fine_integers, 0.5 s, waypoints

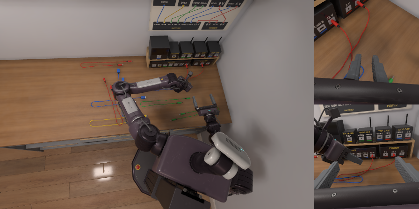R 490 1 189, 83 56 -9, 56 -83 0, 110. L 587 116 121, 65 -28 -71, -39 -92 0, 21. Base. Camera -37 233 1149, 34 2 -94, 39 -91 12
48951,51,18937,-19738,-6051,-18074,11000,58706,11626,12087,27134,-5492,11249,2060,0,0,0

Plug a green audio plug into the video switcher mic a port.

48982,42,18931,-19744,-6057,-18081,11000,52321,6877,7154,22963,-12273,9529,2060,7,-13,3
